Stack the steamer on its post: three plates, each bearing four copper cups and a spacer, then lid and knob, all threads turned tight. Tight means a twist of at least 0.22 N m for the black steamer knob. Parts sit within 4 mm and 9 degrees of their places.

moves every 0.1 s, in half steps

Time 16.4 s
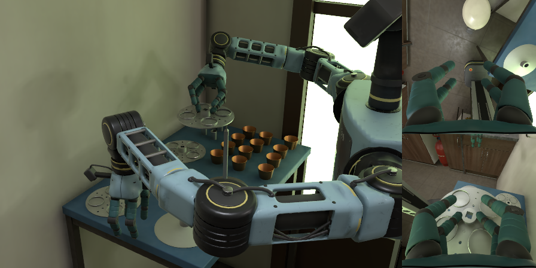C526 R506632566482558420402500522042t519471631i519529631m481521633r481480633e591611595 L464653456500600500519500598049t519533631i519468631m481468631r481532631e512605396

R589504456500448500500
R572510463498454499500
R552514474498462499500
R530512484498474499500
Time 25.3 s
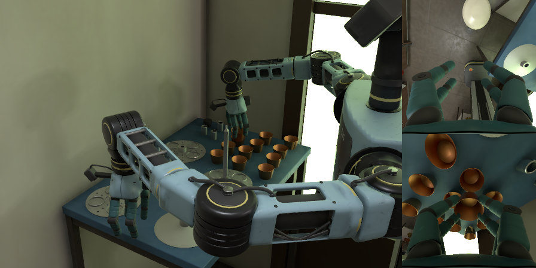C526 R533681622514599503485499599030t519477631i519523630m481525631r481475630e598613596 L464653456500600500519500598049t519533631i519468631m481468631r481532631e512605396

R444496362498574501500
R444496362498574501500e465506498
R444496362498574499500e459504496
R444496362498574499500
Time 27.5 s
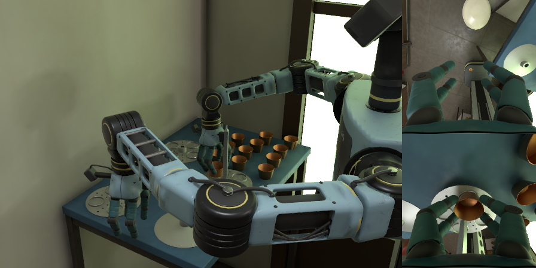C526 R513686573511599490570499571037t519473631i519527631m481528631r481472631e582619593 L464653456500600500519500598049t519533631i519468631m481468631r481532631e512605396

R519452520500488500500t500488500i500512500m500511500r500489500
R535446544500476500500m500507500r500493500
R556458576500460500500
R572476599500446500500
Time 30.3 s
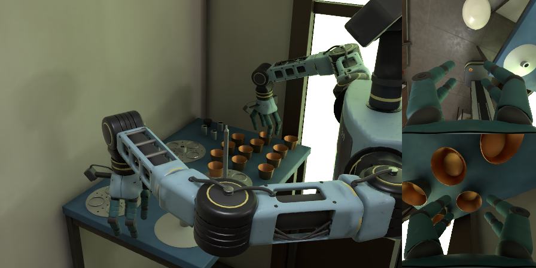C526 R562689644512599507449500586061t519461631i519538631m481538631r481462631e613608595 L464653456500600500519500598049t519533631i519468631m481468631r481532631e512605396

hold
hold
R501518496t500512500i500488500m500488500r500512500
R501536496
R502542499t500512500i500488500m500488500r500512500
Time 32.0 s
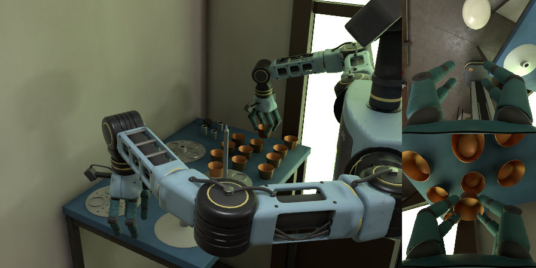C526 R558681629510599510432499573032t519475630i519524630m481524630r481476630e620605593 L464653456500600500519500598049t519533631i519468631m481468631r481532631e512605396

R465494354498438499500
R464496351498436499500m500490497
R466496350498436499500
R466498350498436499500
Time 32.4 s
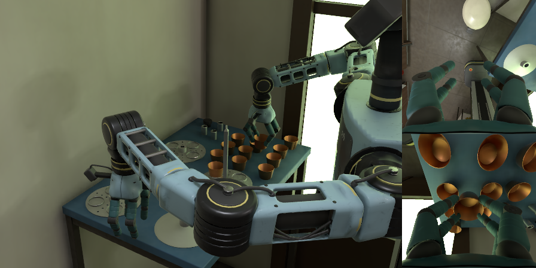C526 R553680606506599514411499546032t519476630i519524630m481524630r481476630e623603592 L464653456500600500519500598049t519533631i519468631m481468631r481532631e511605396

R466498350498436499500
R464498349498436499500
R464498349498436499500
R466498350498436499500
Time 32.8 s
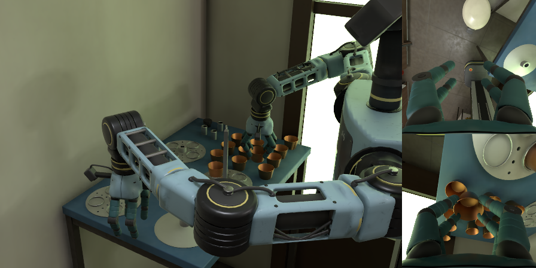C526 R547680584502599515401500513032t519476630i519524630m481524630r481476630e619604594 L464653456500600500519500598049t519533631i519468631m481468631r481532631e511605396

R464498351498436499500
R461498354498436499500
R451498358498434499500i500492498m500492498r500509498
R431498377498434499500t499504499i500493498m500493498r500508498
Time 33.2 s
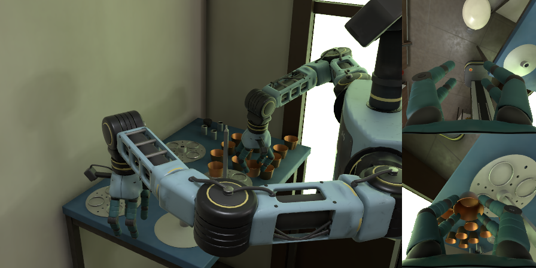C526 R541680561497599514402500478032t519476630i519524630m481524630r481476630e606610596 L464653456500600500519500598049t519533631i519468631m481468631r481532631e511605396

R413500400498436501500i500494499m500495499r500506499e375550493
R418510433498448501500e399538490
R438520458499462502500i500493498m500493498r500508498e426526488
R465530479499476502500t500505499i500491498m500491498r500509498
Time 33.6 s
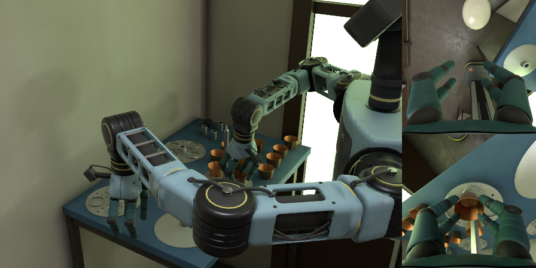C526 R528682550494599512412500452033t518475630i519524630m481524630r481476631e589617595 L464653456500600500519500598049t519533631i519468631m481468631r481532631e511605396

R484536491t500506498i500489497m500490497r500511497
R497528497
hold
R501506498t500505499i500492498m500492498r500508498
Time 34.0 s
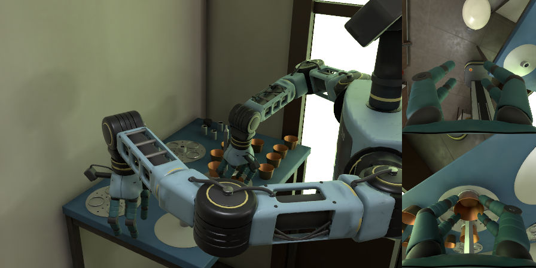C526 R527686550493599512414500449032t519476630i519524630m481524630r481476630e587619594 L464653456500600500519500598049t519533631i519468631m481468631r481532631e512605396

Rt500503500i500494499m500494499r500506499
hold
Ri500494498
hold
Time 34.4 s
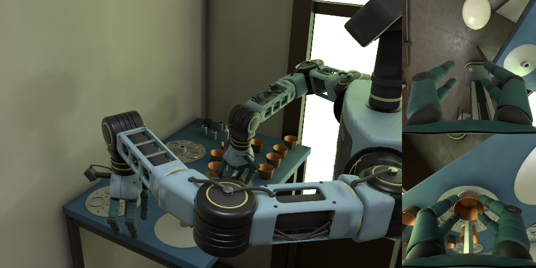C526 R527687550493599512414500449033t519475631i519524630m481524631r481475631e587619594 L464653456500600500519500598049t519533631i519468631m481468631r481532631e512605396

hold
R502498501
R504498501
hold
hold
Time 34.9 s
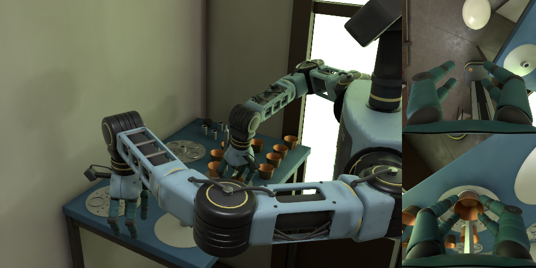C526 R527687550493599512414500449033t519475631i519524630m481524631r481475631e588619594 L464653456500600500519500598049t519533631i519468631m481468631r481532631e512605396

hold
R501500498t500503499i500495499m500496499r500505499
Rt500501500i500498500m500499500r500502500
R501502498t500499500i500501500m500501500r500499500
R502498499t500497500i500503500m500503500r500497500
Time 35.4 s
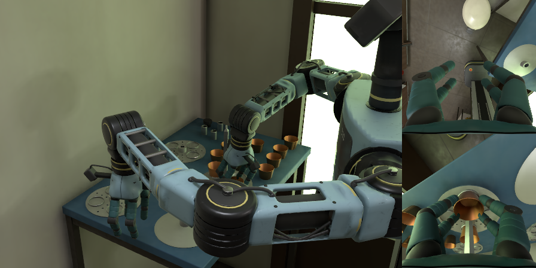C526 R527687550493599512414500449035t519474631i519525631m481525631r481474631e587619594 L464653456500600500519500598049t519533631i519468631m481468631r481532631e512605396

R502486499t500495500i500505500m500505500r500495500
R502466499t500487500i500514500m500514500r500486500
R502434499502494499500t500489500i500511500m500511500r500489500
R502404499502484499500m500508500
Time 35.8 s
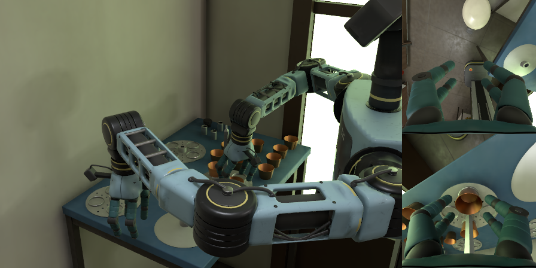C526 R527681550493599512415500448058t519462631i519536631m481536631r481463631e588618594 L464653456500600500519500598049t519533631i519468631m481468631r481532631e512605396

R502378501502470499500i500503500
R502362501500456500500
R502354499500448500500
R504350501500442500500
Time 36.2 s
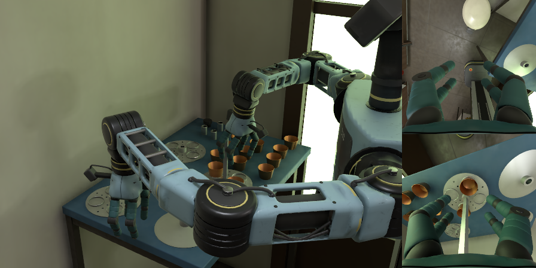C526 R527660550490599510428499430061t519461631i519538631m481538631r481462631e590613595 L464653456500600500519500598049t519533631i519468631m481468631r481532631e512605396

R510352507501438498500
R519358520501434498500
R539386550501432498500
R558418578502430499500
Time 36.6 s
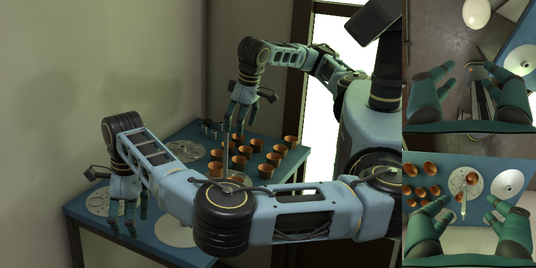C526 R530639554487599506457500410061t519461631i519538631m481538631r481462631e593608596 L464653456500600500519500598049t519533631i519468631m481468631r481532631e512605396

R576460600502432499500
R583496611502434501500e658486481
R584534609501434498500
R576564600501436498500
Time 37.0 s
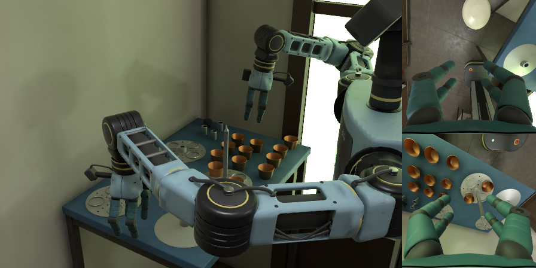C526 R542639571486599501492499400061t519461631i519538631m481538631r481462631e617605594 L464653456500600500519500598049t519533631i519468631m481468631r481532631e512605396

R568592587502438499500
R560608577502440501500
R556616571502440501500
R554620569502440501500e551494470
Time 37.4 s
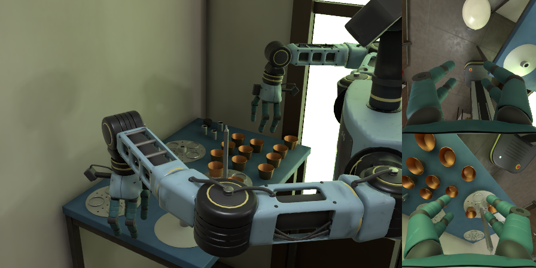C526 R551656584486599495524499403061t519461631i519538631m481538631r481462631e634603587 L464653456500600500519500598049t519533631i519468631m481468631r481532631e511605396

R554622569502442501500e536498478
R554622569504442501500e521500486
R552622568504442501500e506502495
R551618566504442499500
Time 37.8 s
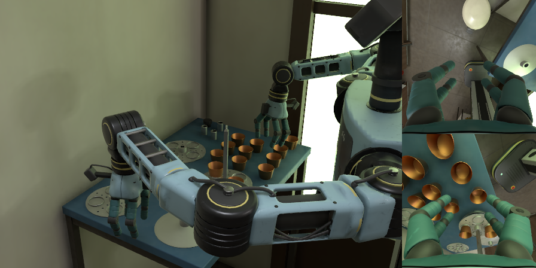C526 R558675595488599491553499415061t519461631i519538631m481538631r481462631e639603584 L464653456500600500519500598049t519533631i519468631m481468631r481532631e511605396

R545604558502450499500
R538584547502460499500
R525554528502474501500
R512528514
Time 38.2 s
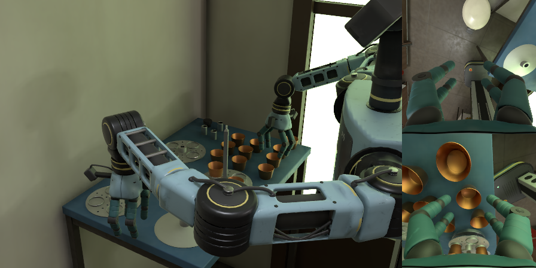C526 R564688602490599489570499429061t519461631i519538631m481538631r481462631e637604586 L464653456500600500519500598049t519533631i519468631m481468631r481532631e511605396

hold
hold
hold
hold
R501518496t500512500i500488500m500488500r500512500
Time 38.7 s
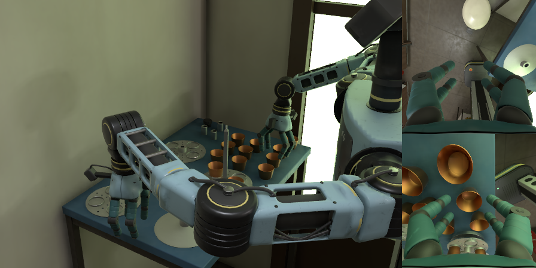C526 R564689603490599490571500430060t519462631i519538631m481538631r481462631e637604586 L464653456500600500519500598049t519533631i519468631m481468631r481532631e511605396

R501536496
R501540496t500512500i500488500m500488500r500512500
R501532498t500501500i500498500m500497500r500503500
R501516498502500501500t500505499i500492498m500492498r500508498
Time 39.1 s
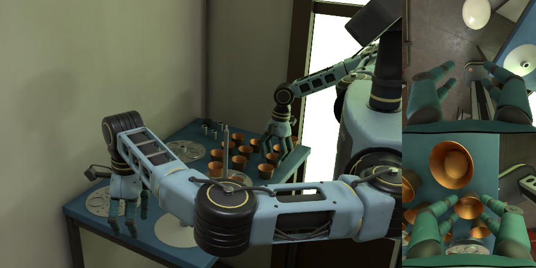C526 R564695602490599490571500430038t519473631i519527631m481527631r481473631e634604587 L464653456500600500519500598049t519533631i519468631m481468631r481532631e511605396

Rt500507498i500489497m500489497r500512497
Rm500489497
R502494499t500506499i500490498m500490498r500511498
R502464499t499504500i500492499m500493499r500508499
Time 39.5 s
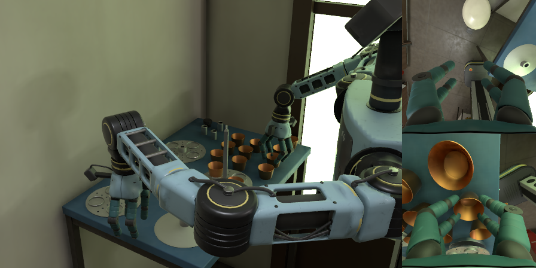C526 R564695603490599490571500430032t519476630i519524630m481524630r481476631e634604587 L464653456500600500519500598049t519533631i519468631m481468631r481532631e511605396

R497432495r500508498e523498486
R478416475500504500500
R456420451500510500500t500506499i500491498m500491498r500509498
R431444423500516500500t500507498i500490497m500490497r500510497
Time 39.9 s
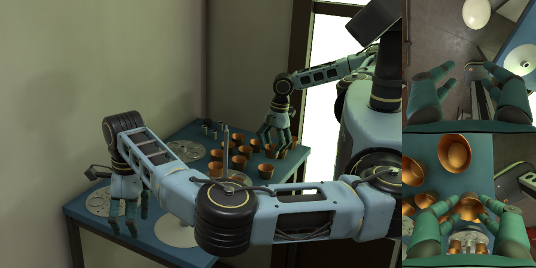C526 R560683599489599491569501427032t519476631i519524631m481524631r481476631e637604586 L464653456500600500519500598049t519533631i519468631m481468631r481532631e511605396

R411466406500520500500i500488497m500488497r500512497
R402484395498522499500t500507498
R398490390498524499500
R398494390498524501500
